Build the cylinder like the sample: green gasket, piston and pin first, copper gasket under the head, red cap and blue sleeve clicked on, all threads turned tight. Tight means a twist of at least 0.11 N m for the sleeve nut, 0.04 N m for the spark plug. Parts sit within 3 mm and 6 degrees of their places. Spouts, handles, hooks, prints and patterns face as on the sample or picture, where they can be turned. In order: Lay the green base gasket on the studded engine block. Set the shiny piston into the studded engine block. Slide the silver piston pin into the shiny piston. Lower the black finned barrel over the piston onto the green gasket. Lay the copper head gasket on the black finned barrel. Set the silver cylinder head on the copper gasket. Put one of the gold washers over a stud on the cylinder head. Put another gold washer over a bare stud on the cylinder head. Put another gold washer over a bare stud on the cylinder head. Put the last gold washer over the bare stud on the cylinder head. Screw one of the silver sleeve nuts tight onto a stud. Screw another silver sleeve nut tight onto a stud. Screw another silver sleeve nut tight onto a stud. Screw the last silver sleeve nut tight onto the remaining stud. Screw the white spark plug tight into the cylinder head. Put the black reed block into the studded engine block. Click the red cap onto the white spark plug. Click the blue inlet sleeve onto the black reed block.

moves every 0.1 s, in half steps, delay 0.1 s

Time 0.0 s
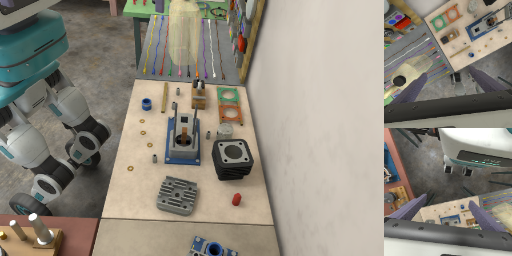C546 R417566413500600500537500593128e367515359 L489588470500600500463500407128e457533537

hold
B500500496
B500500487
B500500474
L500500498 B500500462
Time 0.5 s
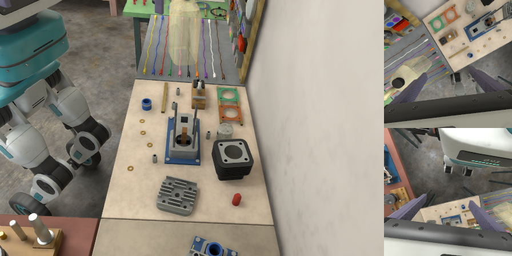C546 R416566411500600500540500592128e365515359 L489588466500600500460500408128e458533535

R500500498 B500500451
L500500498 B500500442
R498500499 L500500498 B500500434
L500500498 B500500429
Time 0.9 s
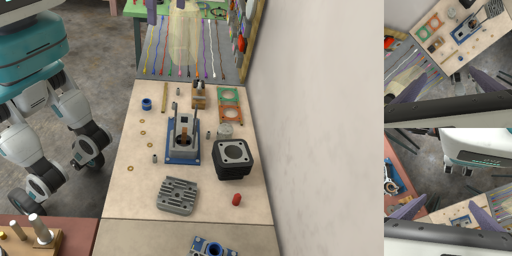C546 R406566403500600500554500584128e350515360 L487588445500600500446500416128e467533520

B500500427
B500500427
B500500429
B500500433
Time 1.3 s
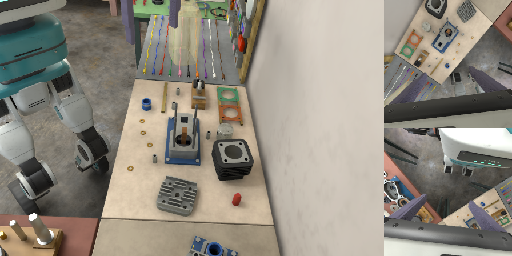C546 R391566395500600500572500570128e326515365 L480588417500600500428500430128e477533494

B500500439
B500500448
B500500458
B500500470
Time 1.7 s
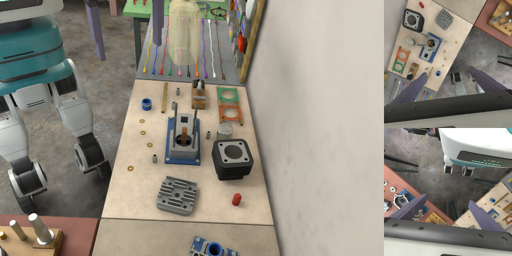C546 R378566391500600500583500556128e308515374 L469588397500600500417500444128e480533472

R502500500 L502500501 B500500482
B501500494
R502500501 B508500500
L500500502 B520500501
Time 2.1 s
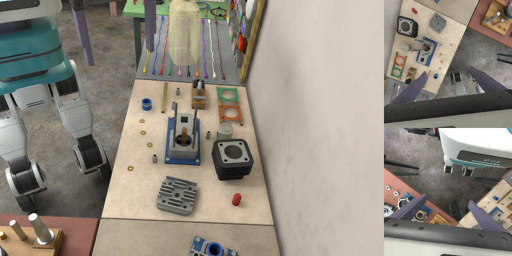C546 R375566390500600500585500552128e302515377 L466588392500600500415500448128e481533464

B533500500
B543500500
B551500500
B557500500
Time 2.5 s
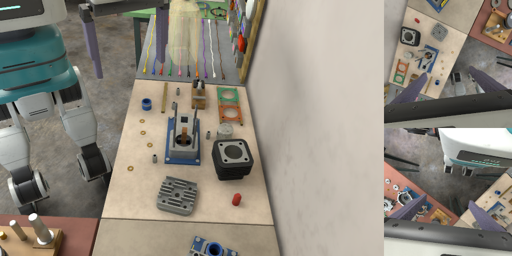C546 R383566376500600500585500552128e309515366 L474588379500600500415500448128e488533454

B561500500
B562500500
B560500500
B556500500
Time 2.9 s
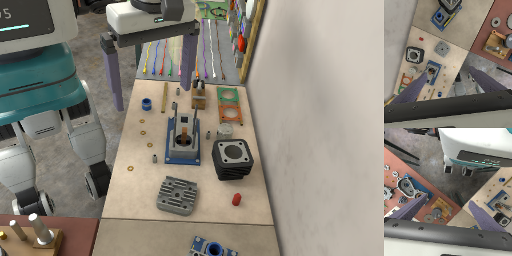C546 R397566353500600500585500552128e323515343 L489588355500600500415500448128e502533431

B550500500
B541500500
B531500500
B519500500
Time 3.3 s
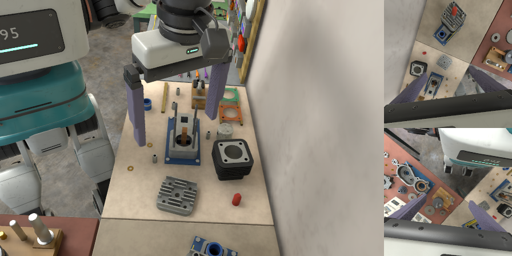C546 R408566334500600500585500552128e335515324 L500588337499600500415500448128e513533411

B507500501
B500500505
B499500513
B500500523
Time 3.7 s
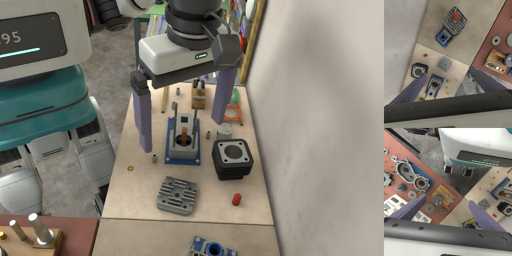C546 R410566332500600500585500553128e338515319 L502588336500600500415500447128e516533408

B500500533
R502500500 L502500501 B500500541
B501500549
B501500556
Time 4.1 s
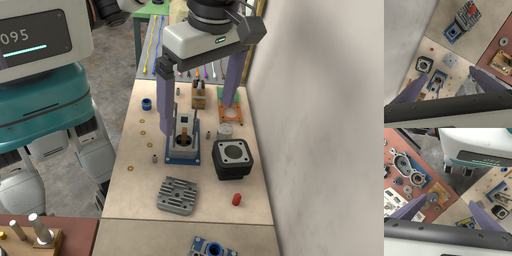C546 R419566334500600500578500562128e347515314 L509588348500600500422500438128e515533420

B500500562
R500500502 L500500502 B500500567
B500500572
B500500576
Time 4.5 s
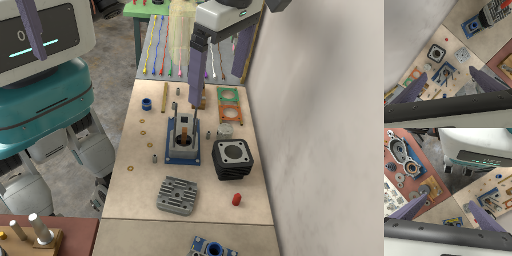C546 R433566340500600500565500576128e366515306 L519588372500600500436500424128e511533442

B500500577
B500500578
B500500578
B500500577
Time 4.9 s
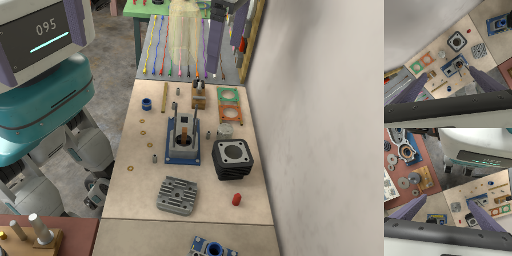C546 R448566351500600500544500590128e391515302 L524588402500600500456500410128e499533468

B500500574
B500500570
B500500565
B500500560
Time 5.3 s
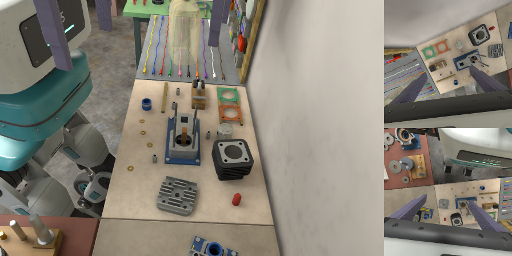C546 R460566364500600500523500597128e416515303 L522588431500600500477499403128e482533490

B500500553
B500500546
L500500498 B500500538
B500500529
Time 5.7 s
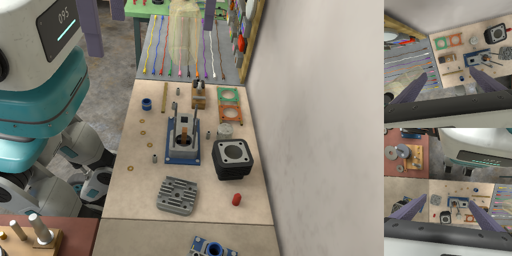C546 R466566374500600500507500600128e433515308 L517588451500600499493499400128e467533504

R500500498 B500500519
B500500510
L501500498
hold
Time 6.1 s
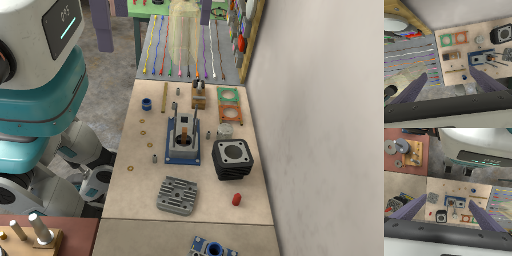C546 R467566378500600500502500600128e439515310 L514588456500600500498500400128e461533508

hold
hold
hold
R516502488 L512512499
R533506473 L524528498
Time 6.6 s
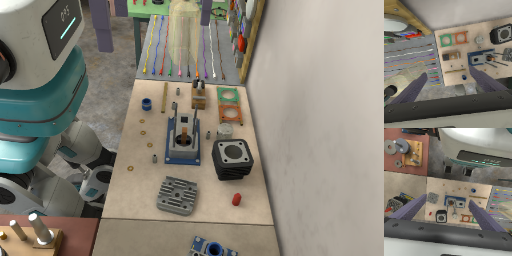C546 R467566378500600500502500600128e439515310 L514588456500600500498500400128e461533507

R552518458 L536550497
R564528449e516528473 L543568498500500500460
R571536443e516530473 L545580497500498500460
R574538443e519532475 L545584497500498500460
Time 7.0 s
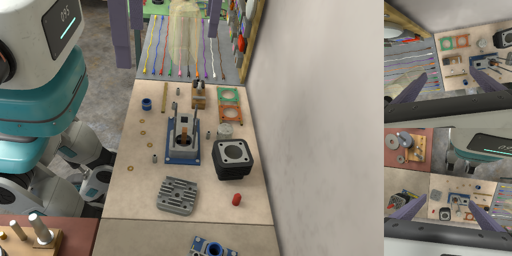C546 R478570369500600500502500600128e443520305 L522598456499600500498500400128e466537505

R574540441e519532479 L545584497
R574542441e520532481 L543584498
R572542443e520532483 L541586498500500498477
R572544443e519530487 L539588499
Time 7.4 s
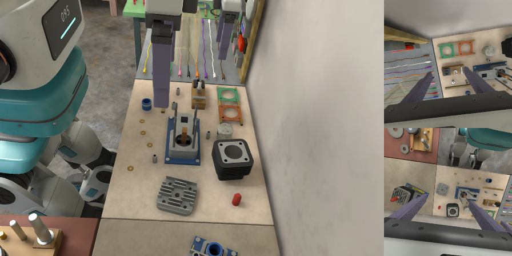C546 R494579356499600501502499600128e447528300 L532617455499600500499500400088e473546502

R572546443e520528491 L537588499
R571548445e521528495 L534588498
R565550447 L528586497
R560548452 L520580499
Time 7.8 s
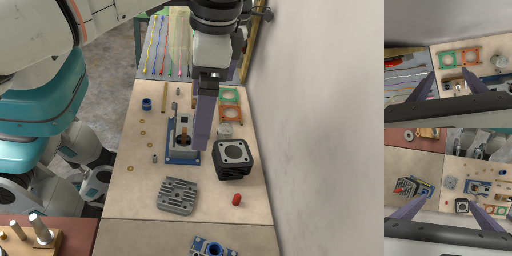C546 R510589343499600501502499600128e452534298 L540637455499600500499500400084e480556497

R545542466 L513562501
R526534479 L506544501
R512518491 L502522500
hold
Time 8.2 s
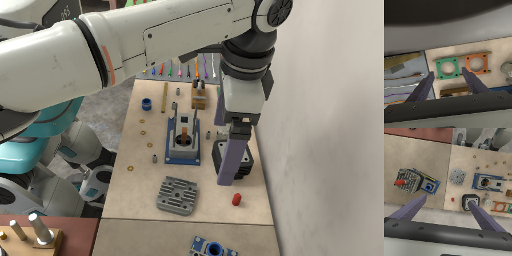C546 R520599335499600500502500600128e456540297 L543652454499600500499500400084e483564494

hold
hold
L502512501
L502524501
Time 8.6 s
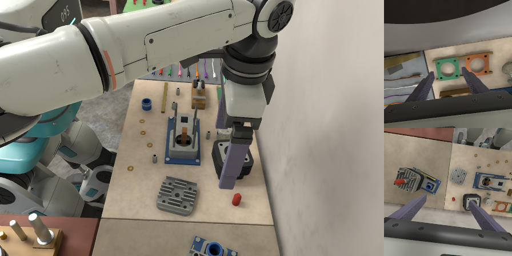C546 R521599335500600500502500600128e456540297 L543652454500600500499500400084e483564494

L500526500
L500518500e503504495
L500512500e501498496
hold
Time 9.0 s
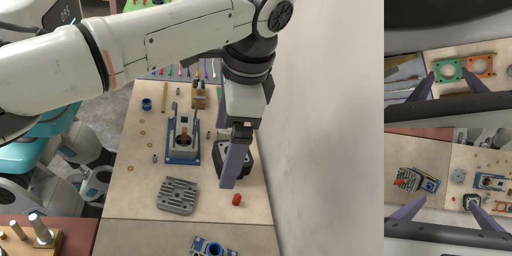C546 R521599335500600500502500600128e456540297 L543657455500600500499500400084e483567493

L500502500
hold
L500500500500498500488
hold
hold
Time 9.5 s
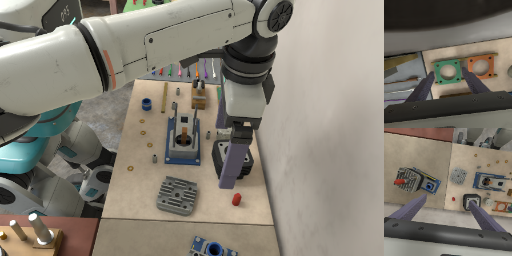C546 R521599335500600500502500600128e456540297 L543658455500600500500500400084e483566493

hold
hold
hold
hold
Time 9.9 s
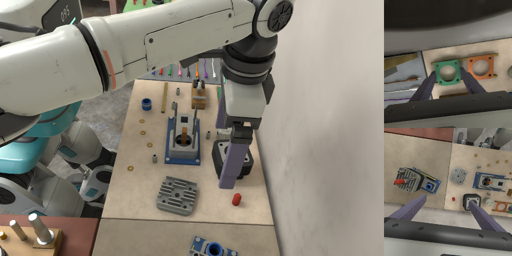C546 R521599335500600500502500600128e456540297 L543658455500600500500500400072e483566493

hold
L497480497
L493458489
L486440475
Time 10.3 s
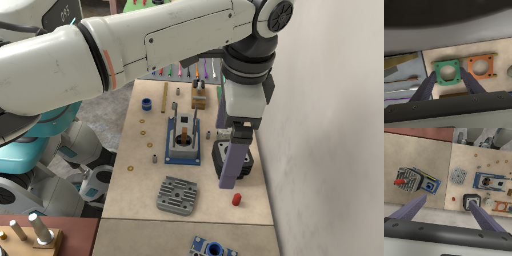C546 R521599335500600500502500600128e456540297 L543656454500600500500500400072e483565493

L475432459
L468430444
L464434437
L460440431
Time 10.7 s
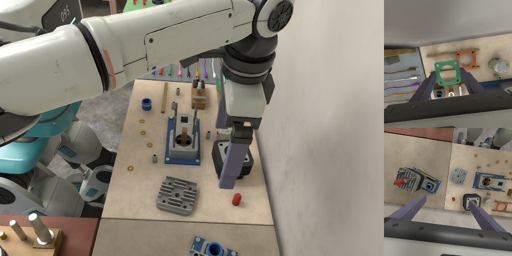C546 R521599335500600500502500600128e456540297 L538642446500600500500500400072e482557493

L458444428e497460470
L457448426500500500500e495458464
L457450426
L457454424
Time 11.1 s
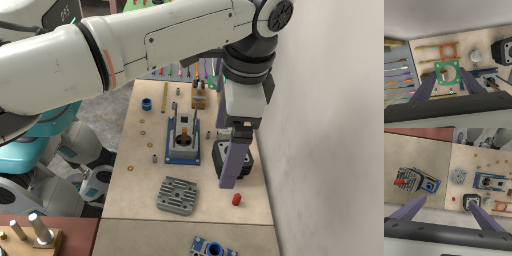C546 R521599335500600500502500600128e456540297 L529629430501600500500500400072e481548486

R500500500 L456458422
L453462419
L453466419
L451474417
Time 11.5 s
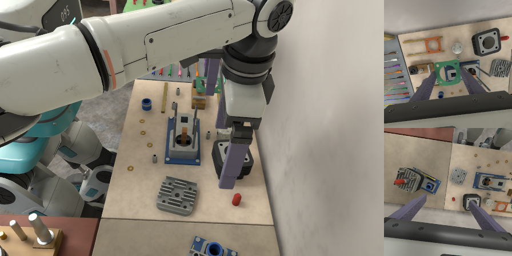C546 R521599335500600500502500600128e456540297 L519619412501600500500500400072e480542476

L453482417e493482438
L457498424
L464514437
L478528460
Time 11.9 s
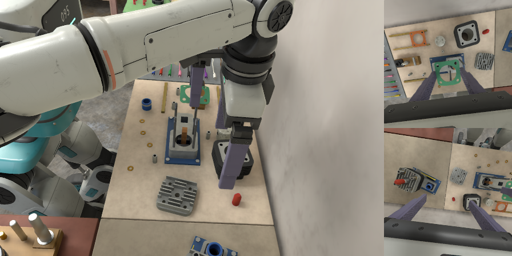C546 R521599334500600500502500600128e456540297 L508616395500600500500500400072e479539463

L491532482
L497522495
hold
hold
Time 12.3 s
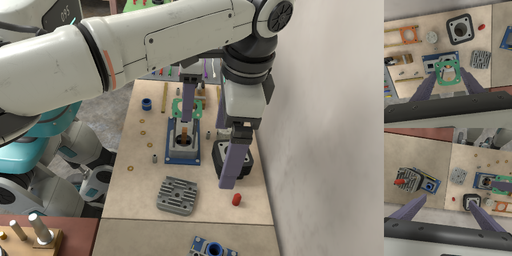C546 R521599335500600500502500600128e456540297 L505621389500600500500500400072e480541459

hold
L500502500500502500500
L498506499
L498512499
L500516500
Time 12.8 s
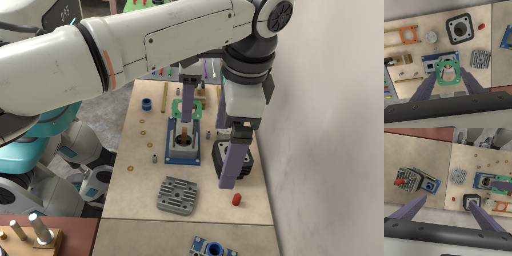C546 R521599335500600500502500600128e456540297 L504622389500600500499500400072e480541459

L500516500
L500516500
L500510500
hold
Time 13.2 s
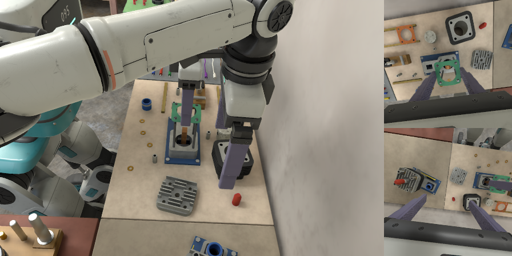C546 R521599335500600500502500600128e456540297 L504625389500600500499500400072e480543458

hold
L500514500
L500530500
L500544500
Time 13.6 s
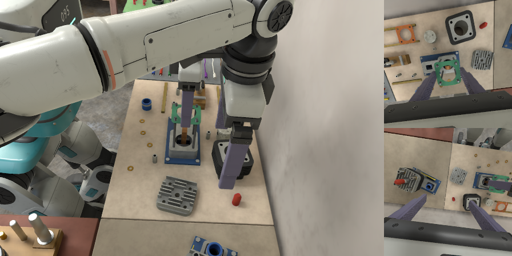C546 R521599335500600500502500600128e456540297 L504627389500600500499500400072e481544458

L500552500e507518494
L500558500e506518492
L500558500
L500554500
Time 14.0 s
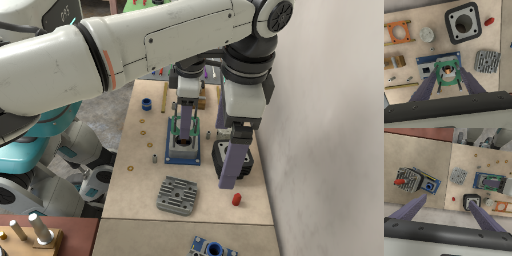C546 R521599335500600500502500600128e456540297 L504638389500600500499500400072e482548457

L500548500
L500538500
L500526500
L500512500
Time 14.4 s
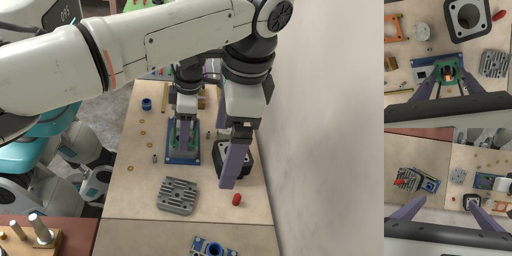C546 R521599335500600500502500600128e456540297 L504649389500600500499500400072e484554456

hold
hold
L500500500500500500513
hold
hold
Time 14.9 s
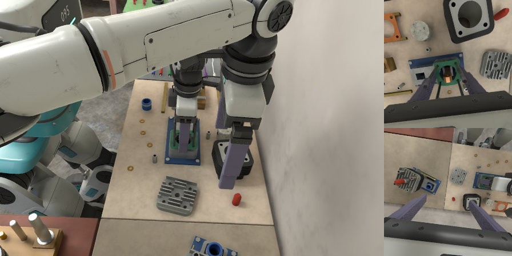C546 R521599335500600500502500600128e456540297 L504650389500600500499500400072e484554455

hold
hold
hold
L500488500
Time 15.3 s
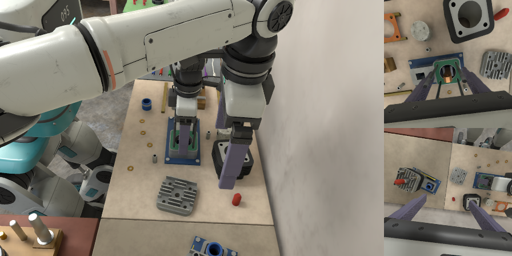C546 R521599335500600500502500600128e456540297 L504650389500600500499500400085e484554455

L500466500
L500440500500500500482
L500416500
L503402503
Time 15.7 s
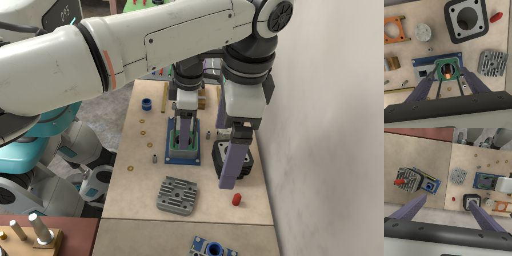C546 R521599335500600500502500600128e456540297 L504643389500600500499500400085e483551457

L512398505500498500500e481454507
L525414510500494500500
L544440518500488502500
L563476530500484502500
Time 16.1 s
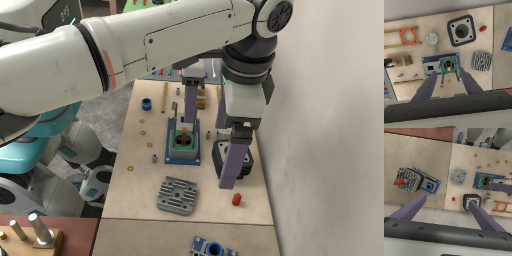C546 R521599335500600500502500600128e456540297 L507622390501600500501500400067e480542459

L578512534500482500500
L581542536502480500500
L576562533502482500500
L564576527500486498500
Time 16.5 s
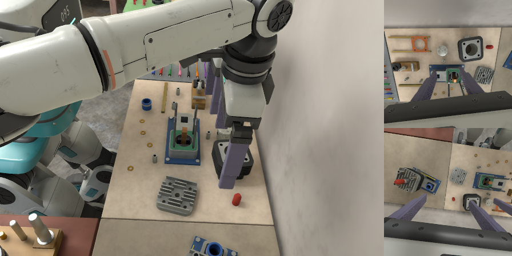C546 R521599335500600500502500600128e456540297 L523622397499600500515500401067e482547459

L550584521500488498500
L535578516500492498500e510540491
L518562506500496498500e506528492
L507538502
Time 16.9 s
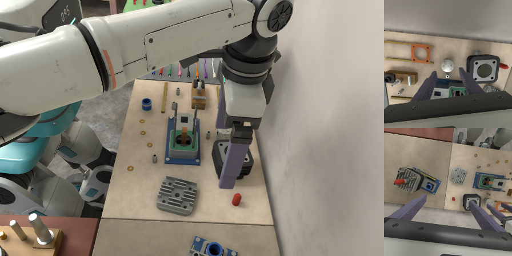C546 R521599335500600500502500600128e456540297 L535640402499600500524500403067e486559457

L502516500
L500502500
hold
hold
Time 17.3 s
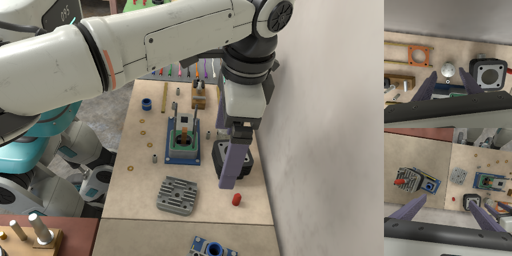C546 R521599335500600500502500600128e456540297 L536645402500600500525500403067e486561457

L500514500
L500530500
L500540500
L502542500
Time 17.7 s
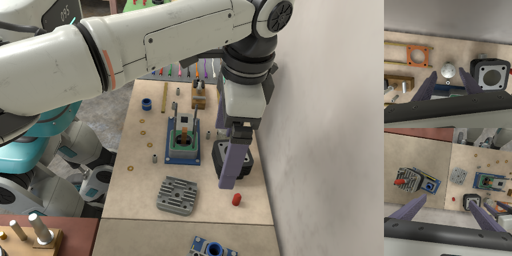C546 R521599335500600500502500600128e456540297 L535648402500600500525500403067e487563457

L500536498
L500524498500500500467
L500512500
L500504502
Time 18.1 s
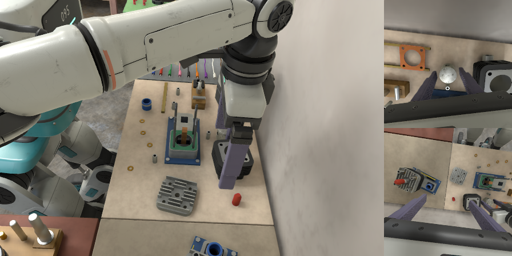C546 R521599335500600500502500600128e456540297 L536656402500600500525500403067e487567456

hold
L500500500
hold
hold
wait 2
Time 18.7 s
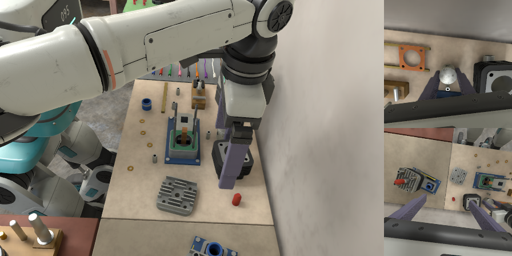C546 R521599335500600500502500600128e456540297 L536656402500600500525500403047e487568456

L500480500
L498456499
L495428497
L489412497500502500500
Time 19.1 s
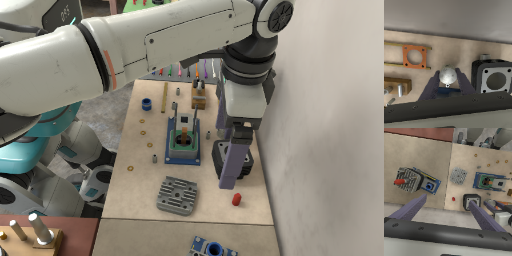C546 R521599335500600500502500600128e456540297 L535650402500600500525500403047e487565456

L482404492500504500500
L475402490500506500500
L468404485500508500500e482440500
L458410481500510502500
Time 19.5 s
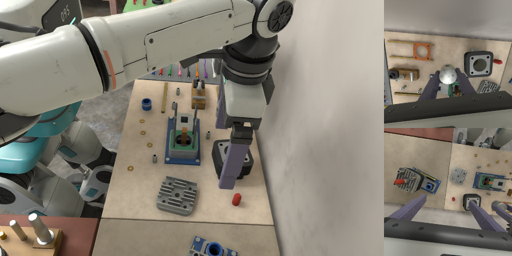C546 R521599335500600500502500600128e456540297 L531628400501600500521500402047e485553459

L449418478500512502500
L440428474500514500500
L433452471500516500500
L431482472500516500500
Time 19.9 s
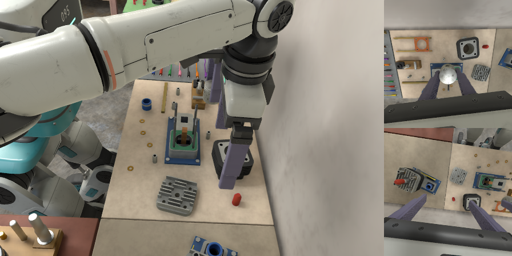C546 R521599335500600500502500600128e456540297 L518611395501600500511500401047e480542459

L440520474500514502500
L454552479500512502500e503506495
L469574485500508502500e509518494
L482582492500504500500e513528495
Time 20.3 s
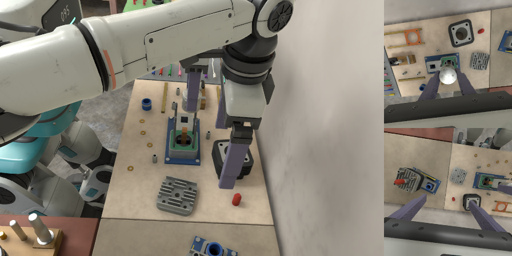C546 R521599335500600500502500600128e456540297 L506618390500600500501500400047e479539459

L491570496498502500500e514528497
L498548499e510520498
L500522500
L500506500
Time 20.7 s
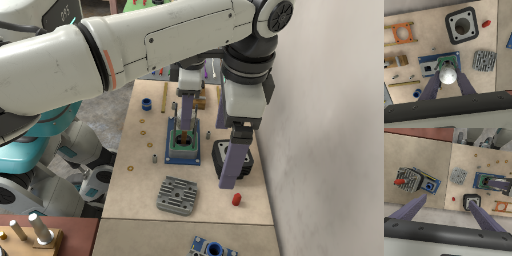C546 R521599335500600500502500600128e456540297 L504632389500600500500500400047e481545458

hold
hold
L498502500500498500500
L498506500500494500500
L500508500
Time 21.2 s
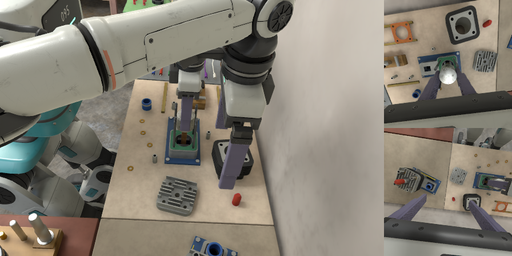C546 R521599335500600500502500600128e456540297 L504633389500600500501500400047e482545458

L500508500
L500508500
L500508500
L500508500
